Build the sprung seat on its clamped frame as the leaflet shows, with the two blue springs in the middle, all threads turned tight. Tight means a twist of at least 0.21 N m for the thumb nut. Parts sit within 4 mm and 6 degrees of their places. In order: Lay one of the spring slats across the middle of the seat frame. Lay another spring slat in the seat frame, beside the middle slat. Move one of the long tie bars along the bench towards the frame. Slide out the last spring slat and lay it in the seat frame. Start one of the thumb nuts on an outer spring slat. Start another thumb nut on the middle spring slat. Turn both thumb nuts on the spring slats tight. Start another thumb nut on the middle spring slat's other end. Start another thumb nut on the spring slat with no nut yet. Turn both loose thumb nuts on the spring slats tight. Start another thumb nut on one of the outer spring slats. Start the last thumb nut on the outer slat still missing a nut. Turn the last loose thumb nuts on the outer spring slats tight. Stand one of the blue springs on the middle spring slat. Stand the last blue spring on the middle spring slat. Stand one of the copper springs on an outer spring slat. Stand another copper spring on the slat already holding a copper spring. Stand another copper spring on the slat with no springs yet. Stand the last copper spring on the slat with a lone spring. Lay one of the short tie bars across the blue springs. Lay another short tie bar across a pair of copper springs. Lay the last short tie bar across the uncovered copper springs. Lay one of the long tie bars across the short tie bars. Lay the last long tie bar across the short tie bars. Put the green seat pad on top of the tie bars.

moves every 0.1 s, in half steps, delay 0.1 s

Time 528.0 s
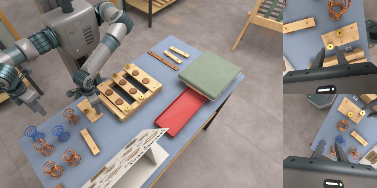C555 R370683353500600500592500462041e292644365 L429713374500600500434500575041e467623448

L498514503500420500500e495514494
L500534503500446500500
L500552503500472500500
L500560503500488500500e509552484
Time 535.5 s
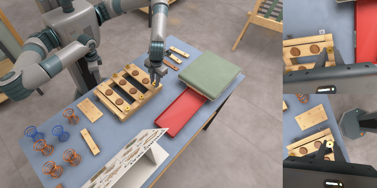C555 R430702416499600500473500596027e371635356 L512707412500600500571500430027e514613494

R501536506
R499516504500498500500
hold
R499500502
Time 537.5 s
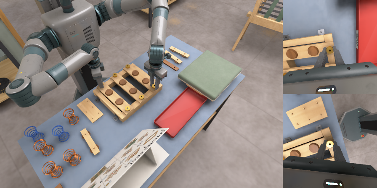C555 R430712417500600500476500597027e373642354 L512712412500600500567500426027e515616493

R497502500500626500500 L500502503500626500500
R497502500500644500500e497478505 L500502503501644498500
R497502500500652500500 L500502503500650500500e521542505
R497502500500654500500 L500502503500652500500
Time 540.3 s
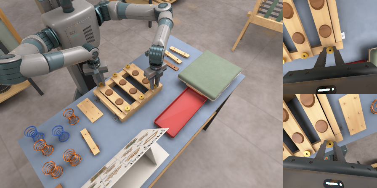C555 R430712416500600500402500481041e371616362 L512712412500600500578500563027e526642496

R499500502500500500500
L499498502
R499498502500498500500 L497498500500498500500
R499498502500466500500e501504498 L497498500500466500500e496492495
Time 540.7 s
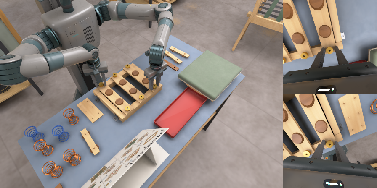C555 R430712416500600500402500481041e371616362 L512712412500600500577500563041e526642497

R499498502500420500500 L497498500500420500500
R499498502500378500500 L499498502500378500500e493480495
R499498502500356500500 L499498502500356500500
R499498502500348500500e500536486 L500498500500348500500
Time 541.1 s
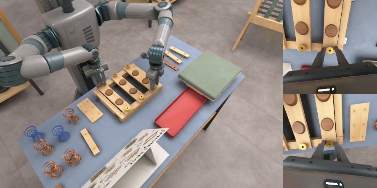C555 R430712416500600500425500434041e371619361 L512712412500600500535500594041e525639497

R499498502500346500500 L499498502500344500500
R499500502500344500500e501532488 L499498502500344500500e495482494
R499500502500344500500 L499498502500344500500
R499500502500344500500 L499498502500344500500e491480491
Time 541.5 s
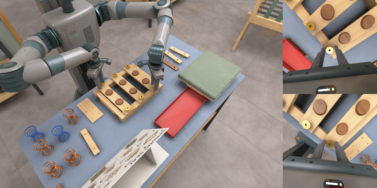C555 R430712416500600500500500400041e371624359 L512712412500600500452500588041e524636497

R499498502500344500500 L499498502500344500500
R499498502500344500500e501532488 L499498502500344500500e489476492
R499498502500344500500 L499498502500344500500
R499498502500344500500e501530491 L499498502500344500500e487474491
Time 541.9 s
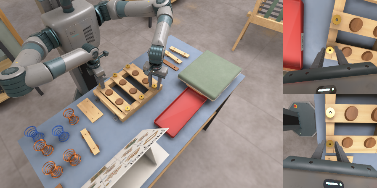C555 R430712416500600500576500435041e371629357 L512712412500600500402500522041e523632496

R499500502500344500500 L499498502500344500500
R499500502500344500500e503530492 L499498502499344502500e486474492
R499500502500344500500 L499498502499344502500
R499498502500344500500e505526493 L499498502499344502500e482470490
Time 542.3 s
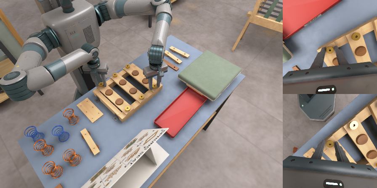C555 R430712416500600500599500515041e371634356 L512712412500600500420500440041e521627495

R499498502500344500500 L499498502500344500500
R499498502500344500500 L499496502500344500500
R499500502500344500500e506528495 L499498502500344500500e479470488
R499498502499344502500 L499498502499344502500
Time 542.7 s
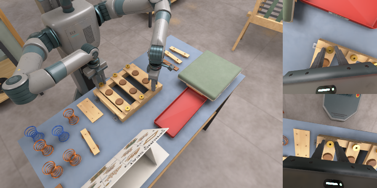C555 R430712416500600500554500584041e372639355 L512712412500600500493500400041e519622494

R499498502497346500500 L498498503500344500500e476466486
R498498503498378499500 L499496504500378500500
R498500503500424500473 L500498503500424500473
L499498502
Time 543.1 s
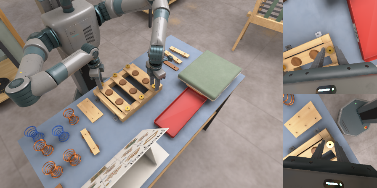C555 R429712416500600500486500599033e372642354 L512712412500600500560500420041e515617493

hold
hold
hold
R500498503500534500500 L499498502500534500500
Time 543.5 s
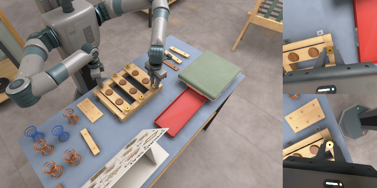C555 R429712416500600500481500598027e372642354 L512712412500600500564500423027e515617493

R500498503500578500500e499486502 L499498502500578500500e512522501
R500498503500618500500 L499498502500620500500
R502498501500640500500e497474505 L499498502500640500500e519536504
R500498500500650500500 L499500502500648500500
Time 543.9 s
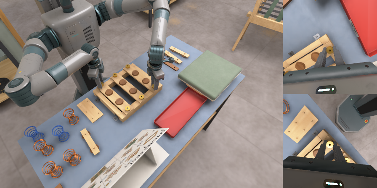C555 R429712417500600500531500595027e372640355 L512712412500600500517500401027e518621494

R500498500500652500500 L498500503500650500500e518538505
R500498500498654499500 L498500503500652500500
R500498500498652499500e498474506 L498500503500652500500e515536503
R498498499500654500500 L498500503500652500500
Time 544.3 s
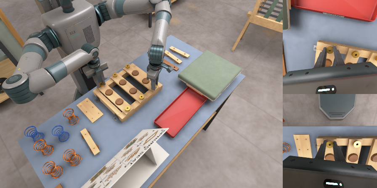C555 R430712417500600500591500541027e372636356 L512712412500600500439500421027e520626495

R498498499500652500500e497472508 L498500503500652500500e512532501
R498498499499654502500 L498500503500652500500
R497498498499656502500 L499500504500654500500e510530500
R497498498499658502500 L499500504500656500500
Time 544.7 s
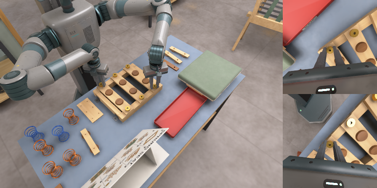C555 R430712417500600500592500460027e372631357 L512712412500600500400500492027e522631496

R497498498499660502500e499470509 L499500504500658500500e510530500
R496498499499660502500 L499500504500660500500
R496498499499660502500e498466510 L499500504500660500500e508528499
R496498499500660500500 L500500503500660500500
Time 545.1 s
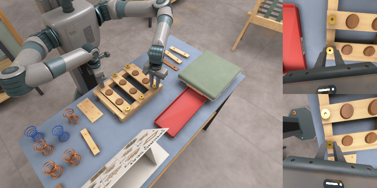C555 R430712417500600500528500404027e371627358 L512712412500600500430500571027e524635496

R494498501500658500500e499468512 L500500503498656499500e504526501
R494498501500656500500 L500500503498654499500
R494498501500654500500e501468513 L500500503498652499500e504522498
R493498503502654501500 L500500503498652499500
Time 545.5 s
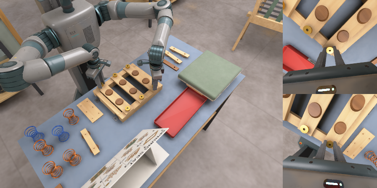C555 R430712416500600500446500416027e371621360 L512712412500600500508500600027e525638496

R495498504502654501500e500468514 L500500503498652499500
R495498504502648501500 L500500503498648499500
R495498504500610500500 L500500503498610499500e502516497
R495498504500566500514 L499498502498566499514
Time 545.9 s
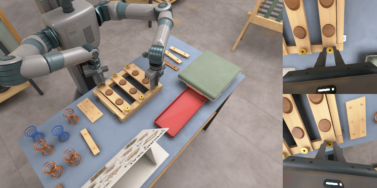C555 R430712416500600500402500479027e371616362 L512712412500600500576500565027e526642496

hold
L499498502
R499498502
R499500502500494500500 L499498502500494500500
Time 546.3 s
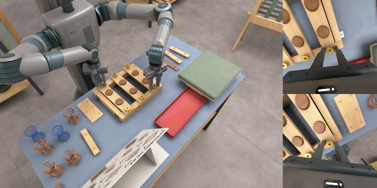C555 R429712417500600500400500491041e371615363 L512712412500600500584500555041e526641497

R500500500500456500500 L499498502500456500500
R499498502500410500500 L499498502500410500500e496494495
R499498502500372500500 L499498502500372500500
R499498502500354500500e502534487 L499498502500354500500e493482495
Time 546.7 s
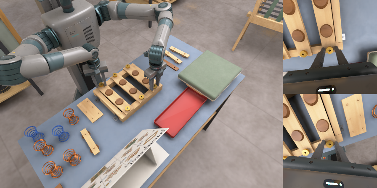C555 R430712416500600500410500456041e371618361 L512713412500600500558500581041e525641496

R499500502500348500500 L499498502499346502500
R499500502500346500500 L499498502500344500500e492480494
R499500502500344500500e502536487 L499498502500344500500
R499498502500344500500 L497498500500344500500
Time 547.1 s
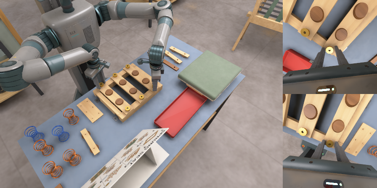C555 R430713416500600500473500404041e371624359 L512713412500600500478500597041e525637496

R499498502500344500500e502530490 L499498502500344500500e492480494
R499498502500344500500 L499498502499344502500
R499498502500344500500 L499498502499344502500e490478493
R499498502500344500500 L499498502500344500500
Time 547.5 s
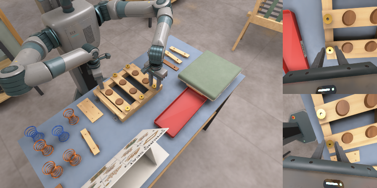C555 R430712416500600500555500417041e371628358 L512713412500600500412500547041e524634496

R499500502500344500500e503530492 L499498502500344500500
R499500502500344500500 L499496502500344500500
R499498502500344500500 L499496502500344500500e487474491
R499498502500344500500 L498498503499344502500
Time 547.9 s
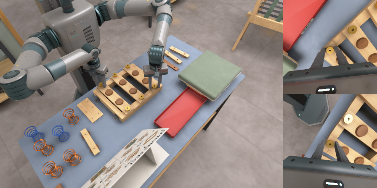C555 R430712416500600500599500487041e371633356 L512713412500600500407500464041e522630496

R499498502500344500500e505528493 L499498502499344502500e484470491
R499500502500344500500 L498498503499344502500
R499498502500344500500e505524496 L499498502500344500500
R499498502500344500500 L499498502500344500500
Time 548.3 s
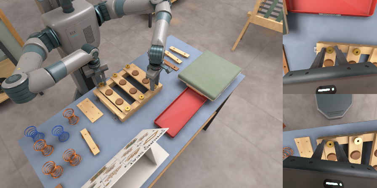C555 R430712416500600500575500567041e372637355 L512713412500600500466500406041e520624495

R499498502500344500500 L499498502500344500500e479468488
R499500502500348500500 L499498502500350500500
R499500502498386499500e504518498 L499498502499388502500
R499498502498434499473 L499496502500434500473
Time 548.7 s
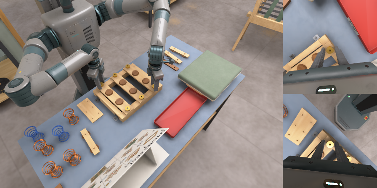C555 R430713416500600500503500600041e372642354 L512713412500600500544500410041e517619494

hold
L499498502500490500500
hold
hold
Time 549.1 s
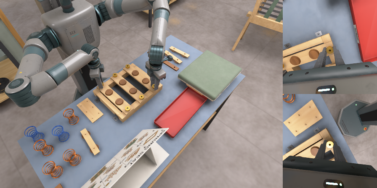C555 R430713417500600500491500600027e372641354 L512713412500600500555500417027e516618493

hold
R499498502500546500500 L499498502500546500500e506514499
R499498502500592500500 L499498502500594500500
R499498502500630500500e499480504 L499498502500632500500e517534504
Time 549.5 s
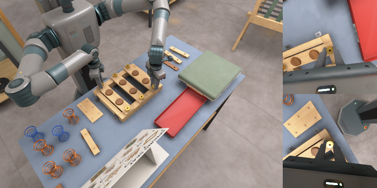C555 R430713417500600500510500600027e372641355 L512713412500600500539500408027e517620494

R499498502500646500500 L499498502500646500500
R500498500500652500500 L499498502500650500500e517536504
R500498500500652500500 L499498502500652500500
R498498499500652500500e498474506 L499498502500652500500e513536502
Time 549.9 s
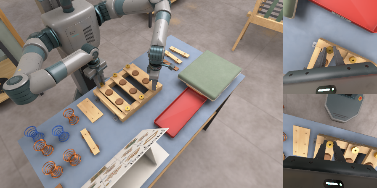C555 R430713417500600500578500562027e372637355 L512713412500600500460500408027e520625495

R498498499500654500500 L499498502500652500500
R498498499500654500500 L498498503500652500500e512532501
R498498499500654500500 L498498503500652500500
R498498499500654500500e497474508 L498498503500652500500e510528500
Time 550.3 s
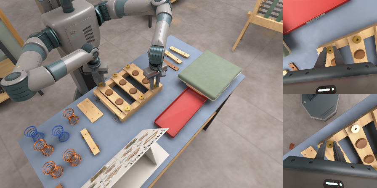C555 R430713417500600500599500484027e372633356 L512713412500600500405500468027e522630495

R497498498500658500500 L499498502500654500500
R496498499500660500500e497470508 L500498503500658500500e507528500
R496498499500660500500 L500498503500660500500
R496498499500660500500e499470509 L500498503500658500500e504526501
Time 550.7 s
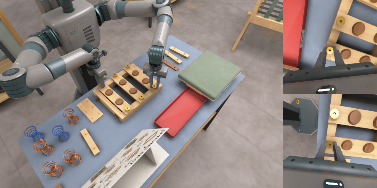C555 R430713417500600500553500415027e371628358 L512713412500600500414500551027e524634496

R496498499500658500500 L500498503500656500500
R494498501499656502500e499468512 L500498503498654499500e507522497
R494498501500654500500 L500498503498652499500
R494498501500654500500e501468513 L500498503498652499500
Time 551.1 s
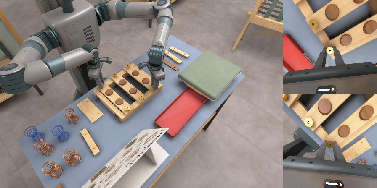C555 R430713416500600500471500404027e371624359 L512713412500600500481500598027e525638496

R494498501502654501500 L500498503498652499500
R496498502502654501500e501468513 L499498502498652499500e502520497
R496498502502652501500 L499498502498652499500
R496498502500642500500 L499498502500642500500
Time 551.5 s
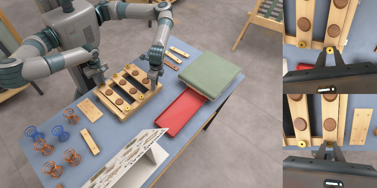C555 R430713416500600500409500458027e371618361 L512713412500600500560500580027e525641496

R496498502500602500500 L499498502500602500500
R496498502500558500514 L499498502500556500514
hold
R498498503
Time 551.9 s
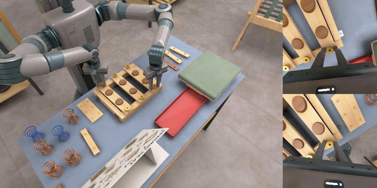C555 R430713416500600500400500501041e371616363 L512713412500600500588500547041e526643496

hold
R499498502500488500500 L499498502500490500500e497494498
R499498502500446500500e501512496 L499498502500448500500e497492498
R499498502500402500500 L499498502500402500500
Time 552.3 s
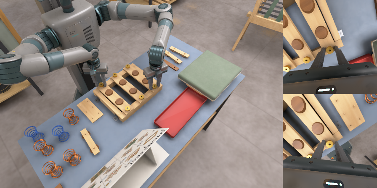C555 R430713416500600500400500495041e371616362 L512713412500600500585500552041e526642496

R499498502500366500500 L498498503500366500500e497490498
R499500502500352500500 L499498502500352500500
R499500502500346500500e502536487 L499498502500346500500e495480497
R499500502500344500500 L499498502500344500500
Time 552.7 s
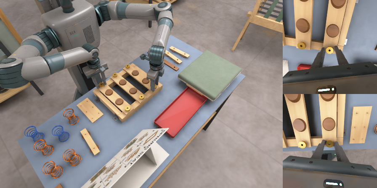C555 R430713417500600500431500427041e371621360 L512713412500600500526500596041e525640496

R499498502500344500500 L499498502500344500500
R499498502500344500500e501534488 L496498502500344500500e493480495
R500498500500344500500 L499496502500344500500
R499498502500344500500 L499496502500344500500e490476493
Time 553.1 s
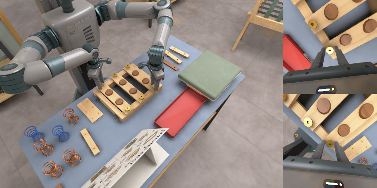C555 R430713416500600500510500400041e371626358 L512713412500600500444500583041e524636496

R499498502500344500500e501528491 L499498502500344500500
R499498502500344500500 L499498502500344500500
R499498502500344500500 L499498502500344500500e490478493
R499498502500344500500 L499498502500344500500
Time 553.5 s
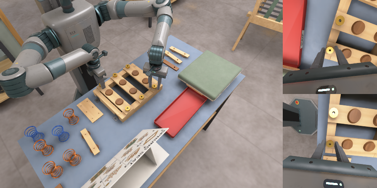C555 R430713416500600500582500442041e371630357 L512713412500600500401500512041e523632496

R499500502500344500500e503530492 L499498502500344500500e489474492
R499500502500344500500 L499498502500344500500
R499500502500344500500 L499498502499344502500e486472492
R499498502500344500500 L499498502499344502500
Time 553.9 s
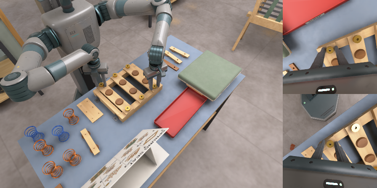C555 R430713416500600500597500524041e372635356 L512713412500600500426500433041e521628495

R499498502500344500500e503526495 L498498503499344502500
R499498502500344500500 L499496502500344500500
R499498502500344500500 L499496502500344500500e479468488
R499500502500356500500 L499498502500354500500
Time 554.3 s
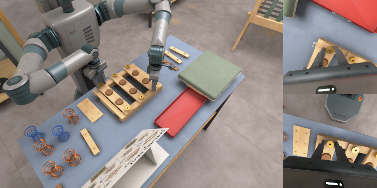C555 R430713416500600500545500589041e372639355 L512713412500600500502500400041e519623494

R499500502498396499500e502518497 L499498502500396500500
R499498502498442499473 L499498502500442500473
hold
hold
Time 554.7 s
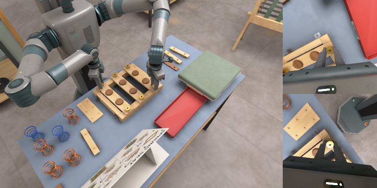C555 R430713417500600500502500600027e372641354 L512713412500600500546500411027e517620493

hold
R499498502499510502500 L500498503500510500500
R499498502499552502500 L500498503500552500500
R499498502500596500500e500486503 L500498503500596500500e512528501
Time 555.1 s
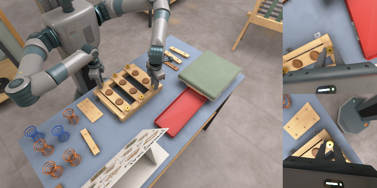C555 R430713417500600500508500600027e372641355 L512713412500600500540500408027e517620494

R499498502500630500500 L500498503500630500500
R499498502500646500500e497476505 L500498503500646500500e517534504
R497498500500650500500 L499498502500650500500
R497498500500652500500e498474506 L500498503500652500500e515534503
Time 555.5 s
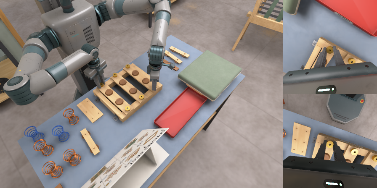C555 R430713417500600500573500568027e372638355 L512713412500600500468500405027e520625495

R498498499500652500500 L499498502500652500500
R498498499500654500500e498474506 L500498503500652500500e512534504
R498498499500654500500 L500498503500652500500
R497498500500654500500e497474508 L499498502500652500500e510530500
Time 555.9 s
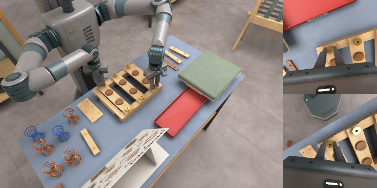C555 R430713417500600500600500492027e372633356 L512713412500600500408500460027e522630495

R497498500500654500500 L499498502500652500500
R497498500500654500500e497474508 L499498502500652500500e507526500
R497498500500654500500 L499498502500654500500
R497498500500654500500e497472508 L499498502500654500500e507526500
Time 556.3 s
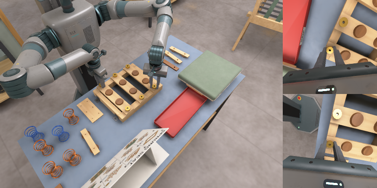C555 R430713417500600500560500420027e372629358 L512713412500600500409500542027e524634496

R496498499500652500500 L499498502500652500500
R496498499500652500500 L499498502500652500500e506524499
R494498501500652500500 L499498502500652500500
R496498502500654500500e499470512 L499498502500654500500e504522498
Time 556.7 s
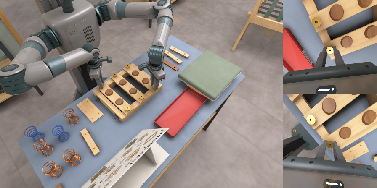C555 R430713416500600500481500402027e372625359 L512713412500600500470500595027e525638496

R496498502500654500500 L499498502500654500500
R496498502500654500500e500466514 L499498502500652500500e504520498
R496498502500648500500 L499498502500646500500
R496498502500628500500 L499498502500626500500
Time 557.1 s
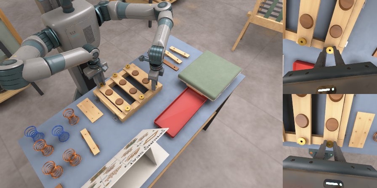C555 R430713416500600500415500448027e371619361 L512713412500600500550500586027e525641496

R496498502500604500500 L499498502500604500500e501512498
R496498502500580500500 L498498503500580500500
R496498502500562500500 L498498503500564500500
R498498503500548500500 L498498503500548500500
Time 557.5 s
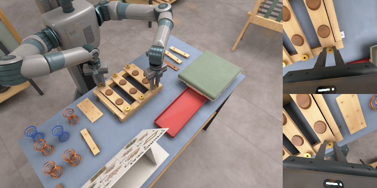C555 R430713416500600500400500496027e371617362 L512713412500600500586500551027e526642496

R498498503500536500500e501490506 L498498503500536500500
hold
hold
hold
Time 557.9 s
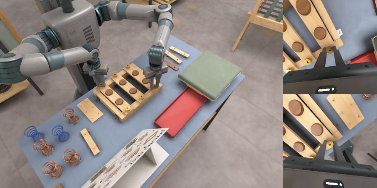C555 R430713416500600500400500510027e371615363 L512713412500600500592500539027e526643496

R496498502500506500500
hold
hold
R496498502500504500514 L500498503500504500514
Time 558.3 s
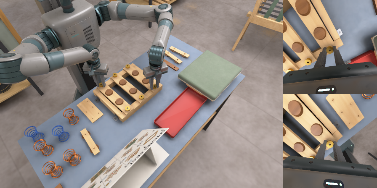C555 R430713416500600500401500511027e371615363 L512713412500600500592500538027e526643496

hold
R499498502
L499498502
hold
